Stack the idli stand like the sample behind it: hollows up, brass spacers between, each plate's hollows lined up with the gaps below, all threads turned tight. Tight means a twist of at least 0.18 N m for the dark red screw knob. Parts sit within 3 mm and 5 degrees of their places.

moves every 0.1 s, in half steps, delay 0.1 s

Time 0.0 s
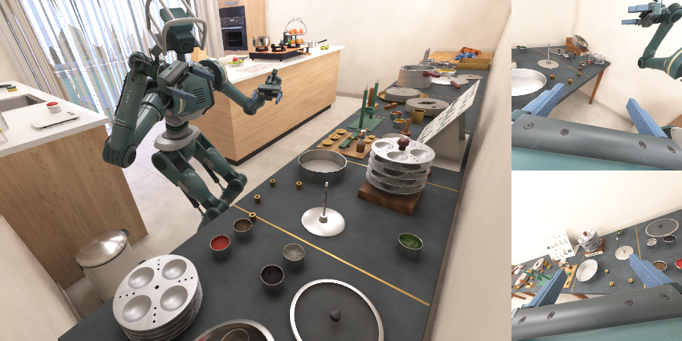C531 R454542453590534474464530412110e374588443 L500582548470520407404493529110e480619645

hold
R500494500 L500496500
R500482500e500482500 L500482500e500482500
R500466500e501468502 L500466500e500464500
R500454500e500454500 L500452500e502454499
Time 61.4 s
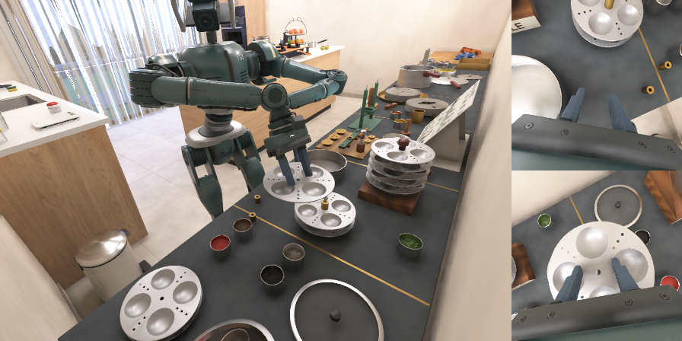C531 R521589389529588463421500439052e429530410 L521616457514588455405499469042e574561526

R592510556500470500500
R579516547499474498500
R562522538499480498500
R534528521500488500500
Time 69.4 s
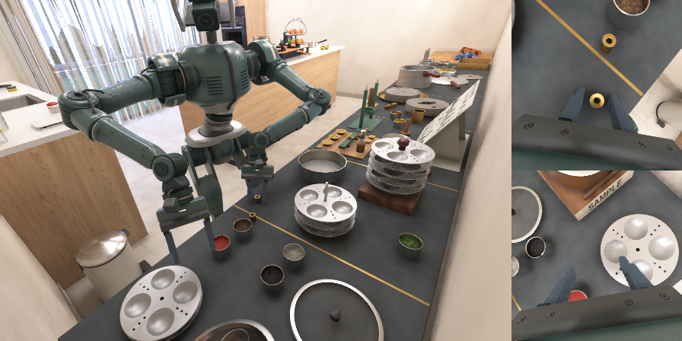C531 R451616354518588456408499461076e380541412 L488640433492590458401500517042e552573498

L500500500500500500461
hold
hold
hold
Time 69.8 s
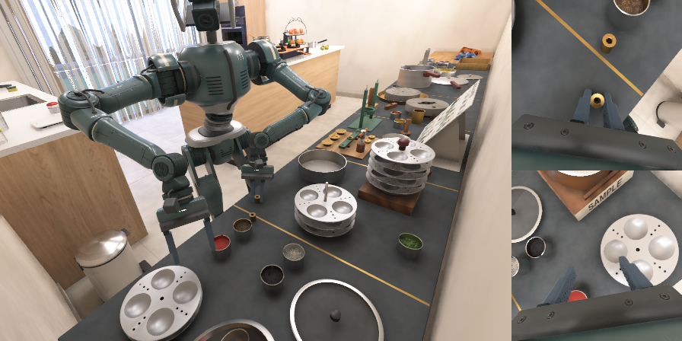C531 R451616354518588456408499461076e380541412 L488640433492590458401500517020e552573498

hold
hold
L500480500
L502460499
L507440496500496500500
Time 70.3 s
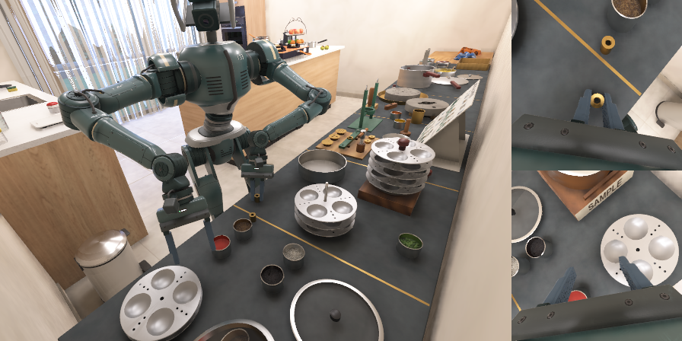C531 R451616354518588456408499461076e380541412 L488637433492590458401500517020e552572498

L515426493500492500500
L529414487502486499500e519450494
L542408479502482499500e519444494
L549408475500478500500e521446500
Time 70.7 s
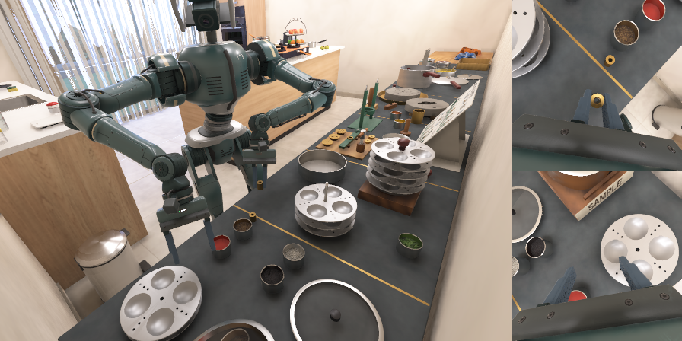C531 R451616354518588456408499461076e380541412 L492620431496590458400500510020e555564497

L555414475500478500500
L562426471500478500500
L569440466500478500500
L579458464499476498500
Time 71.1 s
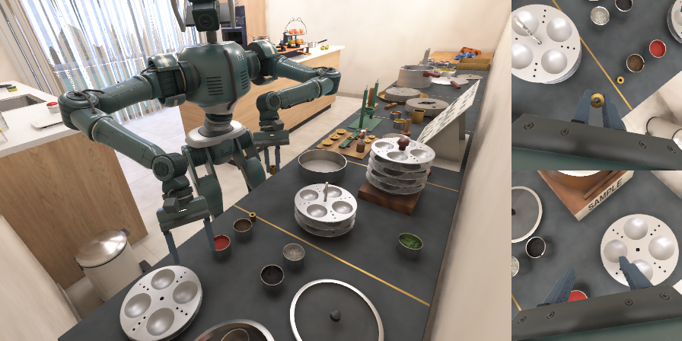C531 R451616354518588456408499461076e380541412 L504603425502591458400499494020e559554498

L586470459499478498500
L593484455500478500500
L599492453498478501500
L590498458500480500500
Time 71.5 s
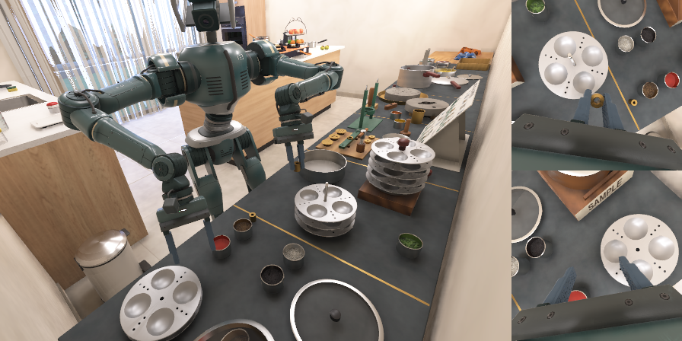C531 R451616354518588456408499461076e380541412 L524598416509591459403499477020e562550500

L577498464499482498500
L553498474499488498500
L533498484498494499500
L515498493
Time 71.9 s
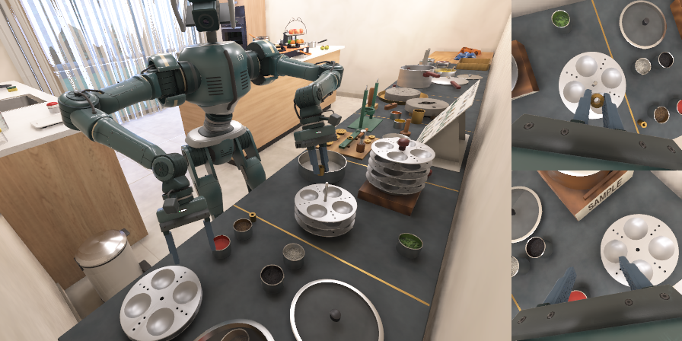C531 R451616354518588456408499461076e380541412 L538597410514591460406500466020e562549500

L506500498500498500500
hold
hold
hold
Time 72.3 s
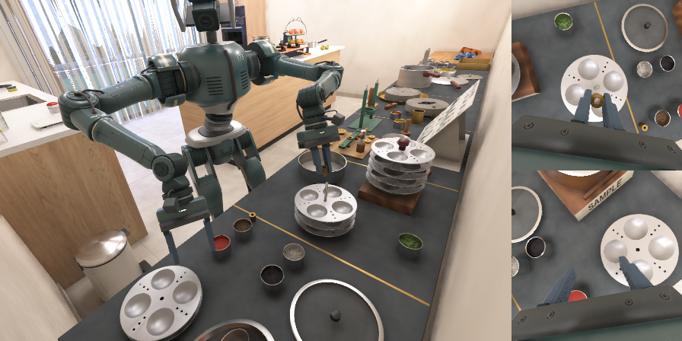C531 R451616354518588456408499461076e380541412 L539597409515590460406500465020e562549500

hold
L502502487
L507506475
L508510472
L506512479
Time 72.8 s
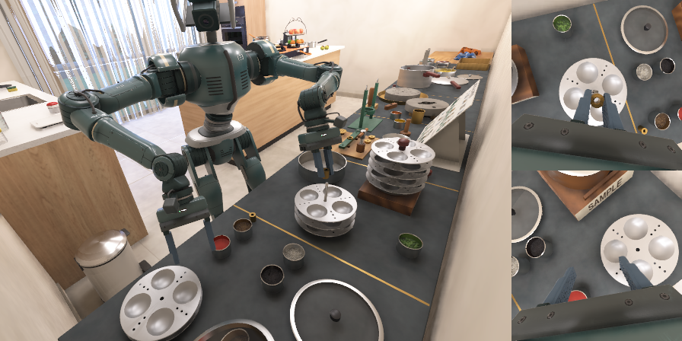C531 R451616354518588456408499461076e380541412 L540598406515590460406500465020e560550498

L503516489
L501520498
L500536500
L500552500
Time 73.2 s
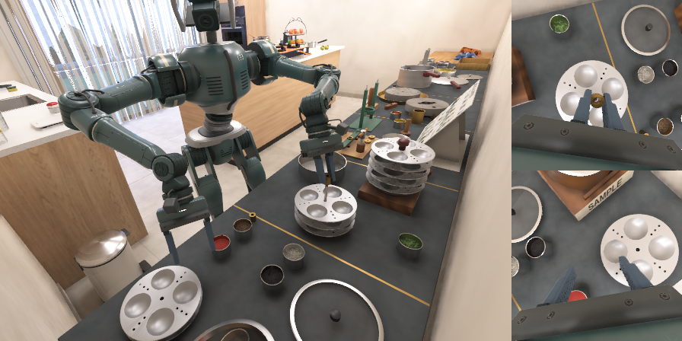C531 R451616354518588456408499461076e380541412 L541602404515590460406500465020e558551496

L500564500
L500562500
L500548500
L500530500
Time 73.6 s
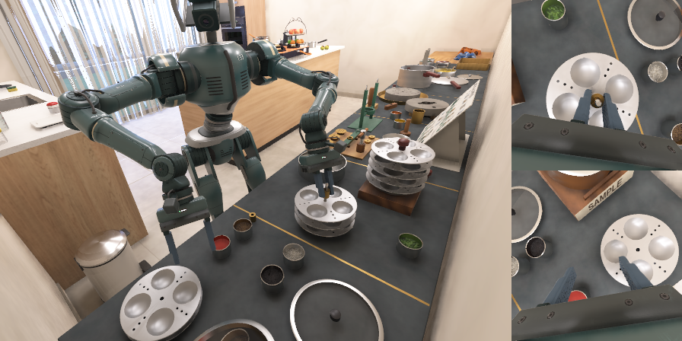C531 R451616354518588456408499461076e380541412 L541615404515590460406500465020e557557496

L500512500
L498504501500500500516
hold
hold
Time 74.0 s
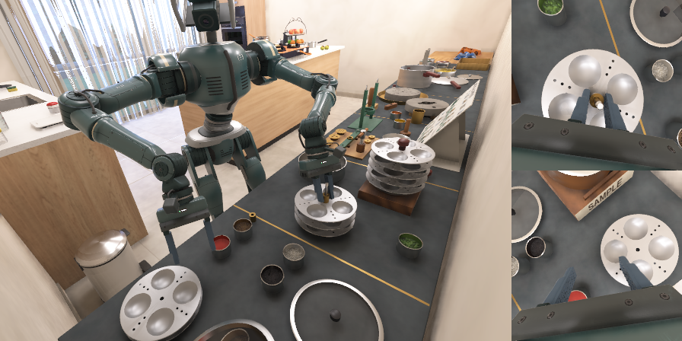C531 R451616354518588456408499461076e380541412 L541618403515590460406500465029e556559496

hold
hold
hold
R488504493500502500500 L498494507
R474508485500506500500 L496486516
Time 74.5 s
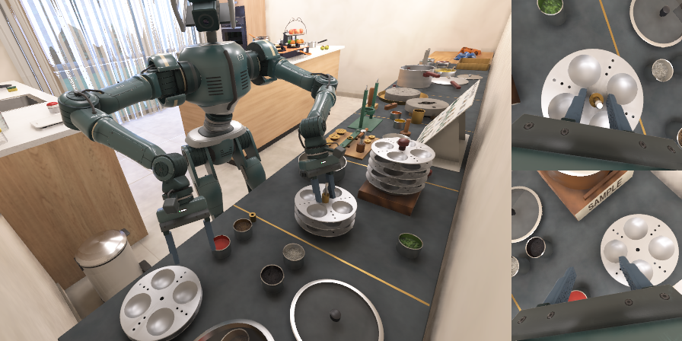C531 R451616354518588456408499461076e380541412 L541618404515590460406500465036e556559496

R454516472500510500500 L492470523
R438522462500512500500e483504507 L490452528
R427526457498514501500e483504507 L490432528
R429524459498514501500e487506506 L490426528
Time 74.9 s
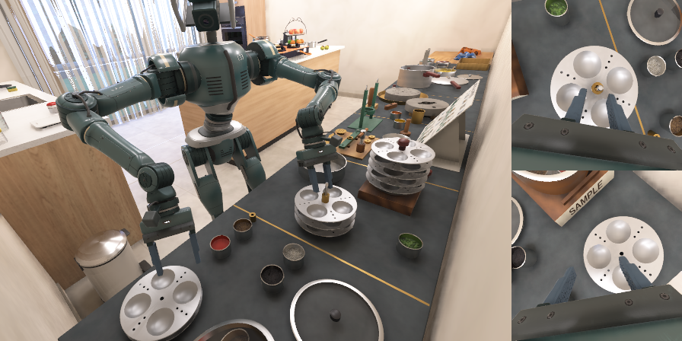C531 R440620348514588455405499468076e377542414 L539610409515590460406500465036e560556499

R446520468500510500500 L484450544500502500500
R466512479500506500500 L477486563498502501506
R483506491500504500500 L472516580498502501500e533504546
L468530587498502501500
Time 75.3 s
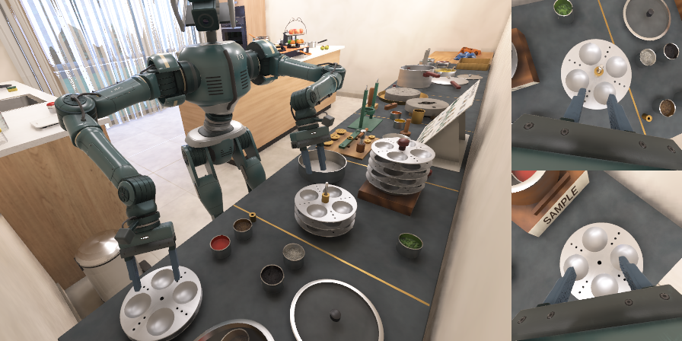C531 R430624342511588454403499474076e375544415 L535602420514590458406499466042e566552505

L465534590498502501500
L467534591498502499500
L467534591
L466534588500502500500
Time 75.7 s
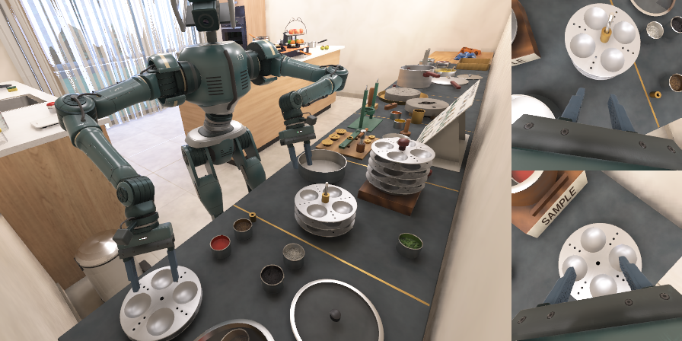C531 R430624342511588454403499475076e375544415 L528609439514589456405499468042e572555516

L469530578500502500500
L476526566498502501500e507516529
L484518544e506506519
L489510526
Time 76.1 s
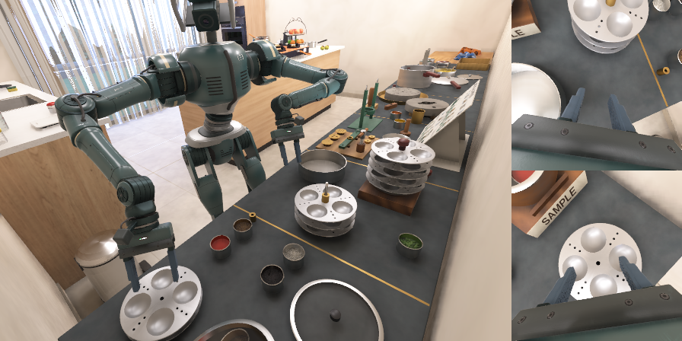C531 R430624342511588454403499475076e375544415 L522615455514588455405499469042e574560524

L493504512
hold
hold
hold
R504522484
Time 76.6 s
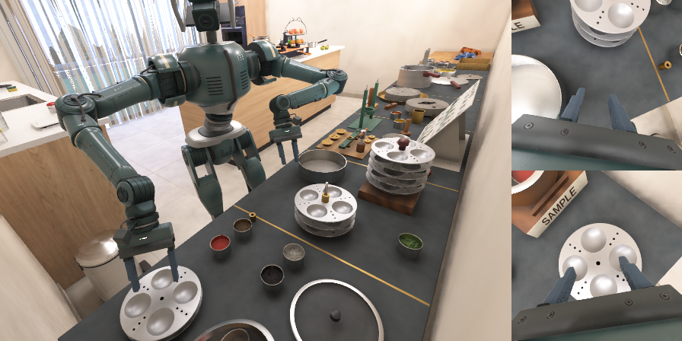C531 R430624342511588454403499475076e375544415 L521616457514588455405499469042e574561525

R508544472
R506550479
R502540493
R500526500
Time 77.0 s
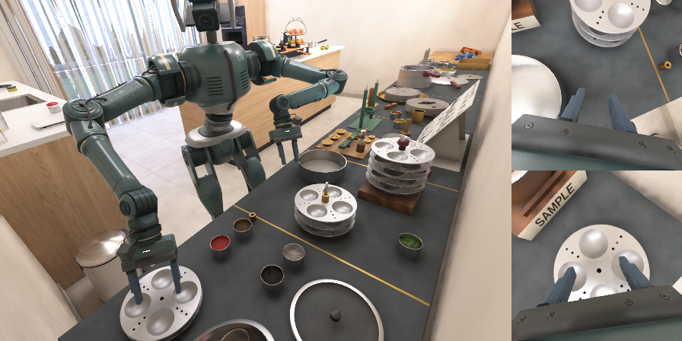C531 R431631338511588454403499475076e380547413 L521616457514588455405499469042e574561525

R500516500
R500508500
hold
hold
